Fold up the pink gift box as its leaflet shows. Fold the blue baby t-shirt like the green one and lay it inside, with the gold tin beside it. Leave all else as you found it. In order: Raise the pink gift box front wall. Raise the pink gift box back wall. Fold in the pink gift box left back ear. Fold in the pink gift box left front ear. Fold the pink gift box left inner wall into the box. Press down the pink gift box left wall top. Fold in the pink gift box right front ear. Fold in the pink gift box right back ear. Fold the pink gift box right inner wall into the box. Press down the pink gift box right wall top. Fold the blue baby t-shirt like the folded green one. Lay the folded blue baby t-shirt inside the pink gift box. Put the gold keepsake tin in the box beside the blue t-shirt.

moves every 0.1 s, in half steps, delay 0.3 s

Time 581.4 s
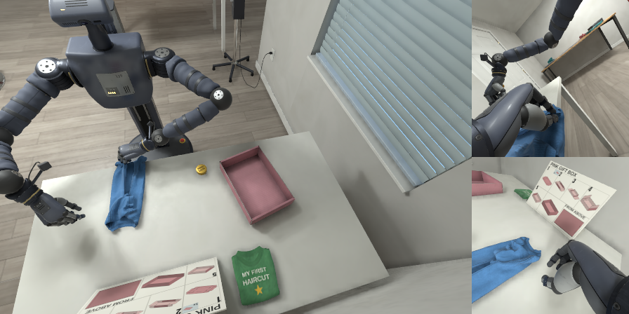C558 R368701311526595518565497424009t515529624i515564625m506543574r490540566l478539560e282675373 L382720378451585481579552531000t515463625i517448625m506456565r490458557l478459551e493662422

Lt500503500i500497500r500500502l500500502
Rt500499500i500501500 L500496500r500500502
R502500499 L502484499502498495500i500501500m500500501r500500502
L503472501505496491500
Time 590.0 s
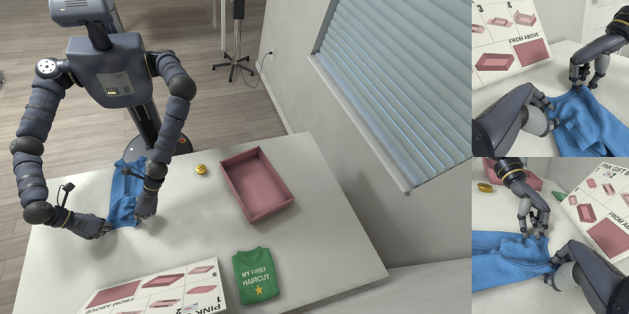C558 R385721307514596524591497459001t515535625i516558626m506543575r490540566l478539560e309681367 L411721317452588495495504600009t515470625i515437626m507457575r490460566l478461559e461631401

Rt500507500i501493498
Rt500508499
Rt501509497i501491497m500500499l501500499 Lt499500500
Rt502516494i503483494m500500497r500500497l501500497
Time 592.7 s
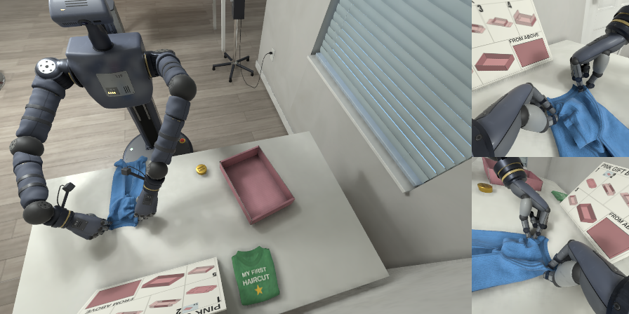C558 R385721307514596524591497459000t514539625i516552626m506545563r490543556l478542551e309681367 L411721317452588495495504600000t515463625i517446626m506457575r490460566l478461559e461631401

Lt500493499i500503499
Lt501488496i502510497m500500499r500500499
Lt502481493i503516494m500500497r500500497l501500497
Lt502477491i504521492
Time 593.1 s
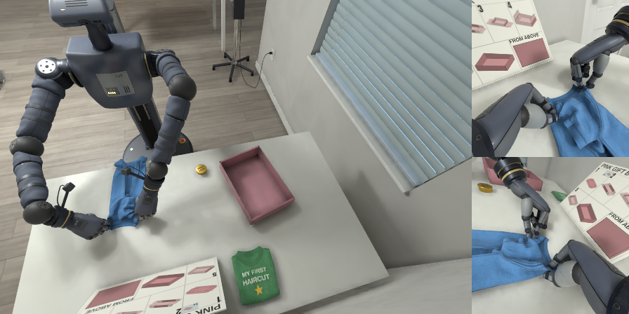C558 R385721307514596524591497459000t514539625i516552626m506545563r490543556l478542551e309681367 L411721317452587495495504600000t515462626i517447626m506457575r490460566l478461559e461631401

Li502520491m500500497r500500497
Lm500500497r500500497l501499497
Lm500500497r500500497
Lm500500497r500500497
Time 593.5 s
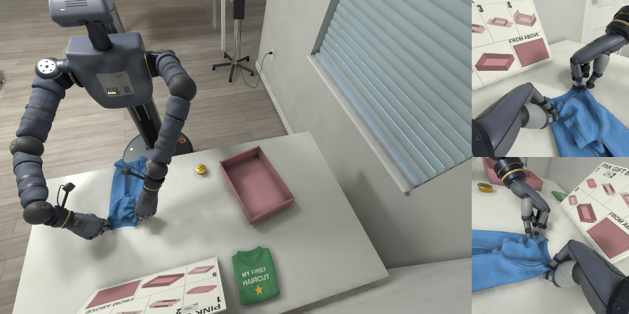C558 R385721307514596524591497459000t514539625i516552626m506545563r490543556l478542551e309681367 L411721317452588495495504600000t515461626i518448626m506457572r490460564l479461557e461631401

Lm500500497r500500497l500500498
Lm500500497l500500498
Lm500500497r500499497l500500498
Lm500500497l500499498
hold
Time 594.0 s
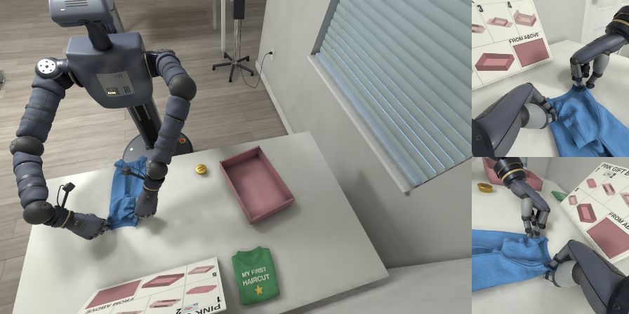C558 R385721307514596524591497459000t514539625i516552626m506545563r490543556l478542551e309681367 L411721317452587495495504600000t514461626i516447626m507457567r490460559l479460553e461631401

Lm500499498r499499499
Ll500499500
Lm500499499r499498499
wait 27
Lt502481493i503518493m500500501
Lt501492496i501507497m500501505r500502502l501501503
Lt500505498i498494499m500499507r500501505l501503505
Lt499510499i496488500m500501509r500502509l500502504
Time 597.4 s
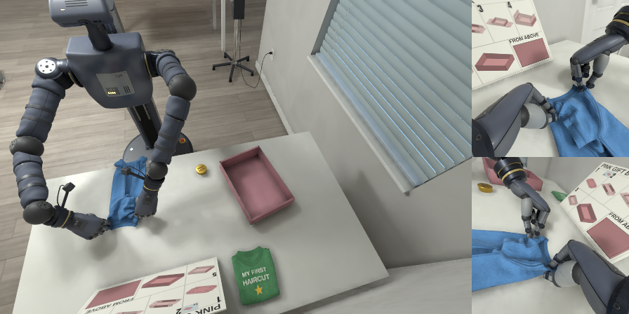C558 R385721307514596524591497459000t514539625i516552626m506545563r490543556l478542551e309681367 L411721317452587495495504600000t515461626i516447626m507455563r490458556l478458551e461631401

Lt500511499i497488499m500501507l500501503
Lt500510500i499492500l500500502
Li500498500r500500502
Lt500504500l500500502
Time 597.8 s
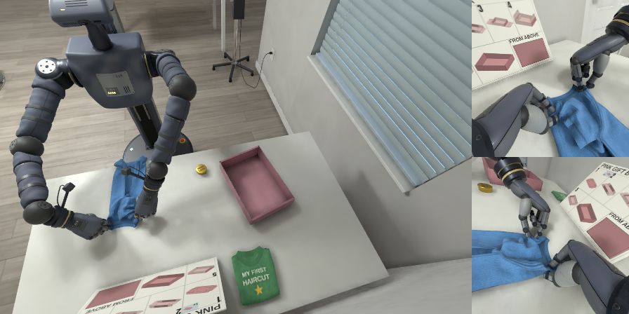C558 R385721307514596524591497459000t514539625i516552626m506545563r490543556l478542551e309681367 L411721317452588495495504600003t515466624i516440626m507456571r490460563l478461556e461631401

Lt500496500i500502500l501500502
Lt501489499i501507498m500500498r500499498l501500500
Lt501484497i502513496m500500497r500500497l501499497
Lt501485496i502512496m500500497l501500497
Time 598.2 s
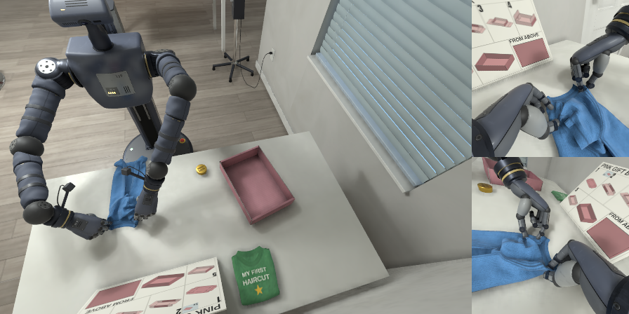C558 R385721307514596524591497459000t514539625i516552626m506545563r490543556l478542551e309681367 L411721317452588495495504600011t515473624i515436625m507457574r490460566l478461558e461631401

Lt500493498i500505498m500500497r500500497l501500498
Lt499500501i499499501m500500497r500500497l500500498
L500496500t499502501i499497501m500500497l500500498
L502492499t500503501m500500497r500499497l500499498
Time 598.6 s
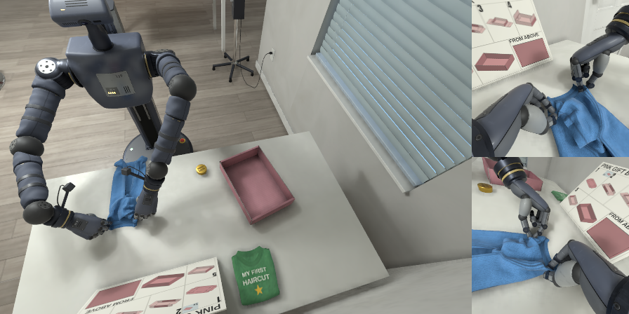C558 R385721307514596524591497459000t514539625i516552626m506545563r490543556l478542551e309681367 L411721317452588495495504600000t516460622i517446623m507457571r490460563l479460556e461631401

L502486499i500498501m500499498r500499499l500499500
L502482499t500502501i500498501m500499500r500499500l500500501
L503480501t500508501i499493501m499500507r500500506l500501506
L501480502500502500500i499494501
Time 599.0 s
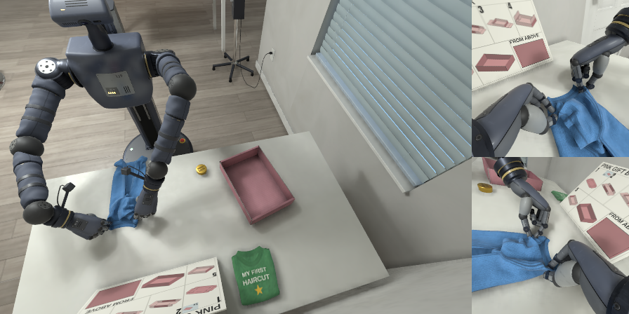C558 R385721307514596524591497459000t514539625i516552626m506545563r490543556l478542551e309681367 L411720317452588495495504600000t515462623i516444624m507457568r490460560l479460554e461631401

L501486502
L500494500
hold
L500500500
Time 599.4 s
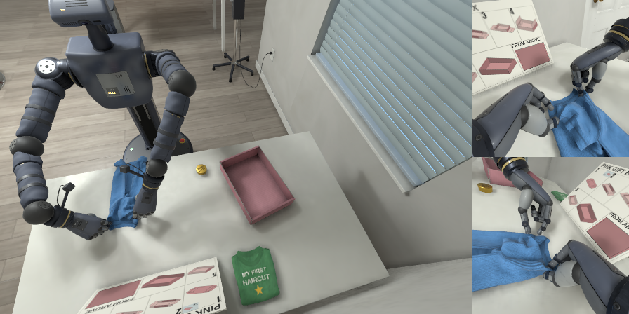C558 R385721307514596524591497459000t514539625i516552626m506545563r490543556l478542551e309681367 L412716317452587495496504600008t515469624i516437625m506456573r490460565l478461559e461628402

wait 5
L497498499498500501500
L496494497496500502500
L493492494495500503500
L491488491491500504500
L490484487489498505500
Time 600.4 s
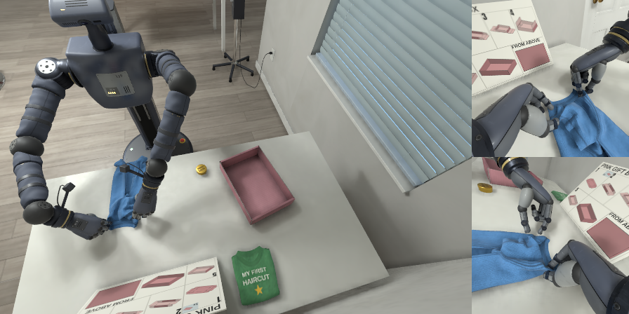C558 R385721307514596524591497459000t514539625i516552626m506545563r490543556l478542551e309681367 L411715317452587494496504600009t515471624i515436625m506456574r490459566l478461559e461628402

L493478485487496506500
L495478485487494506500e525520506
L500478485486492504500e533526509
L506480484487490501500e534528511
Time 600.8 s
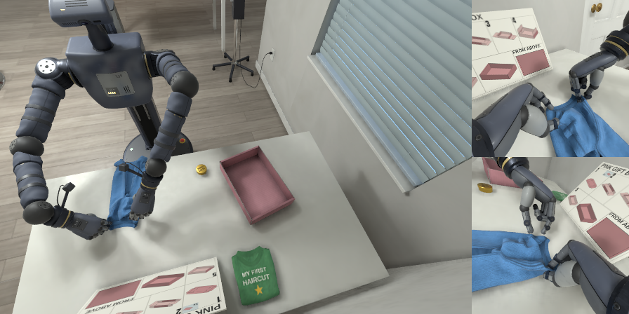C558 R385721307514596524591497459000t514539625i516552626m506545563r490543556l478542551e309681367 L410713315449585489495510599009t515471624i515436625m506456574r490459566l478461559e463629402

L514480487491490500500e532526512
L516484492496490497500e529526511
L519488498500492496500e530526512
L522494505504494494500e531526514
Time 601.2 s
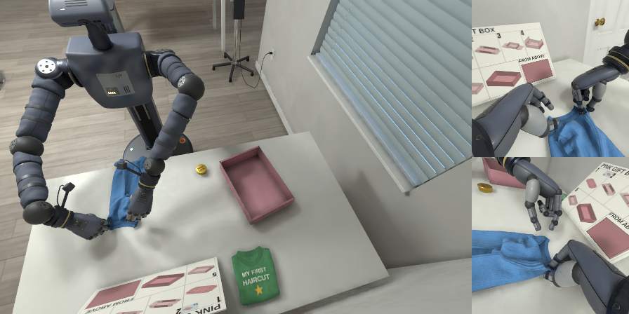C558 R385721307514596524591497459000t514539625i516552626m506545563r490543556l478542551e309681367 L409708311448582478489519598009t515471624i515436625m506456574r490459566l478461559e469634404

L522498510508496494500e529526515
L518498516511500495500e527524516
L515500522512504497500e525520515
L511498524512506497500e522518514
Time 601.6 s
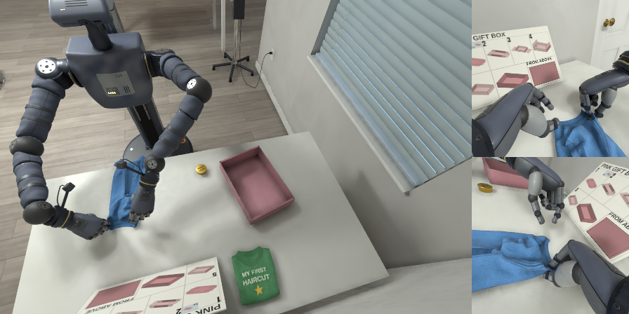C558 R385721307514596524591497459000t514539625i516552626m506545563r490543556l478542551e309681367 L414706310452584475483520597009t515471624i515436625m506456574r490459566l478461559e475639407

L507498525512508497500e519518513
L505498524513510499500e517516512
L504498522511510499500e513514509
L500496520507510501500e514512511
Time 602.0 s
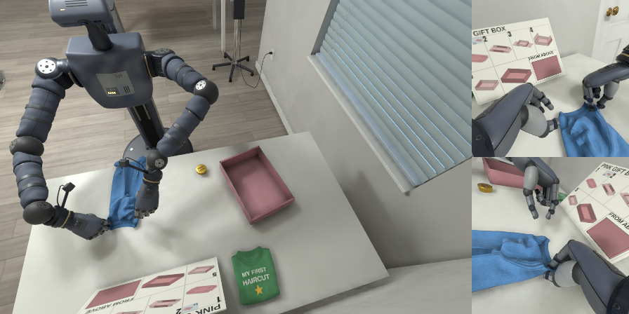C558 R385721307514596524591497459000t514539625i516552626m506545563r490543556l478542551e309681367 L417705315454587483485512598009t515471624i515436625m506456574r490459566l478461559e481644410

L500496515504508500500e511510508
L500498509
hold
hold
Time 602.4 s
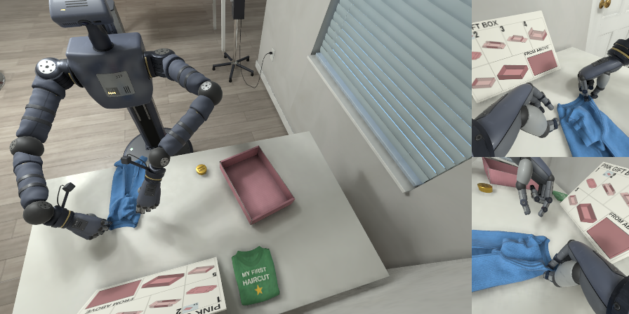C558 R385721307514596524591497459000t514539625i516552626m506545563r490543556l478542551e309681367 L418705320453588492492504600009t515471624i515436625m506456574r490459566l478461559e484647412

hold
Le506518504
Le509538505
Le509552505
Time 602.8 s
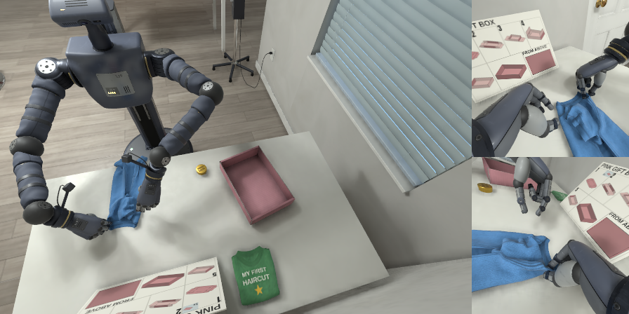C558 R385721307514596524591497459000t514539625i516552626m506545563r490543556l478542551e309681367 L418705321454588494494503600009t515471624i515436625m506456574r490459566l478461559e485647413

Re500502500 Le506558504
Le501558502
Le499556503
Le497554504
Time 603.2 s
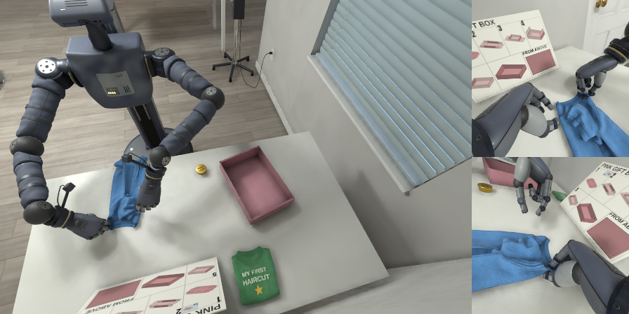C558 R385721307514596524591497459000t514539625i516552626m506545563r490543556l478542551e309681367 L418705321453588494494503600009t515471624i515436625m506456574r490459566l478461559e486654413

L498500501e492558502
Le490556502
Le487552501
hold
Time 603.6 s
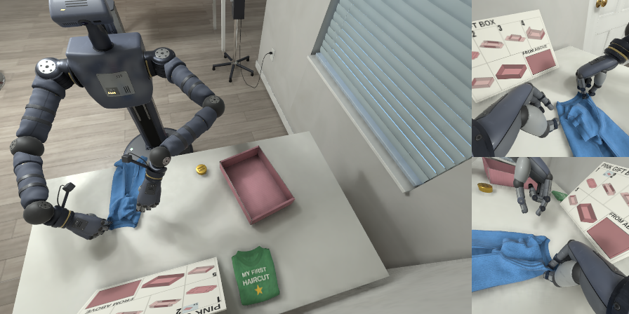C558 R385721307514596524591497459000t514539625i516552626m506545563r490543556l478542551e309682367 L418705321454588494494503600009t515471624i515436625m506456574r490459566l478461559e486666414

L500500500e496512500
Le498506501
hold
hold
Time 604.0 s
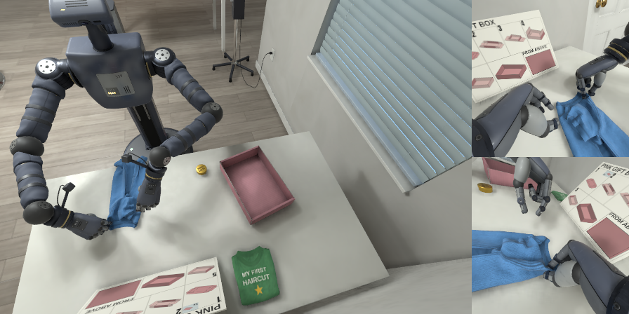C558 R385721307514596524591497459000t514539625i516552626m506545563r490543556l478542551e309681367 L418705321453588494494503600009t515471624i515436625m506456574r490459566l478461559e484676415

L492508497
L486516493502498499500
L477528489501496497500
L474536486501496497500
L474538488501496497500
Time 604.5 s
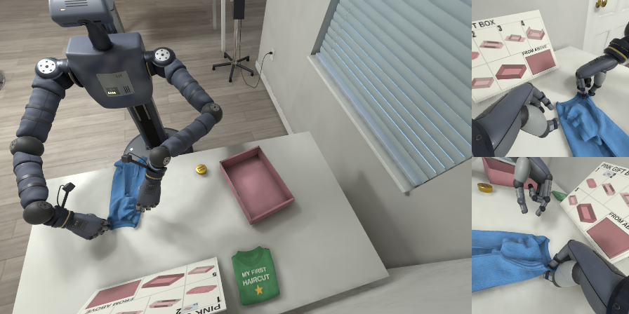C558 R385721307514596524591497459000t514539625i516552626m506545563r490543556l478542551e309681367 L418705321454588494494504600009t515471624i515436625m506456574r490459566l478461559e483677414

L480536490500494496500
L487532495
L495528498
L498524501
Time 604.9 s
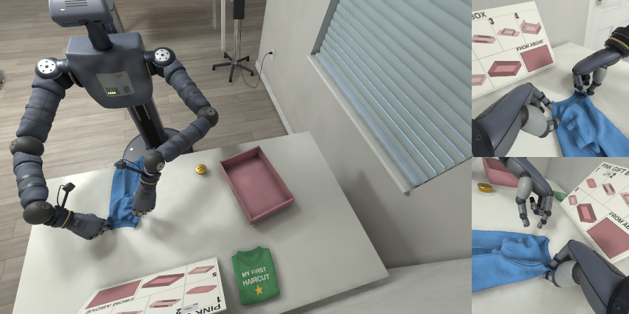C558 R385721307514596524591497459000t514539625i516552626m506545563r490543556l478542551e309681367 L413711318455589494492503600009t515471624i515436625m506456574r490459566l478461559e479680411

L500522500
L500518500
L500510500
L500504500
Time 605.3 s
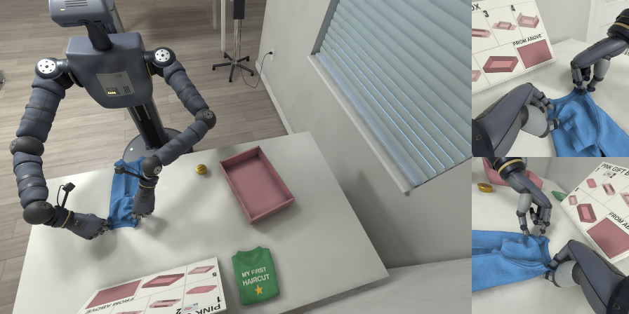C558 R385721307514596524591497459000t514539625i516552626m506545563r490543556l478542551e309681367 L410718317457590493490503599009t515471624i515436625m506456574r490459566l478461559e476683411

hold
Lt499500500
hold
hold
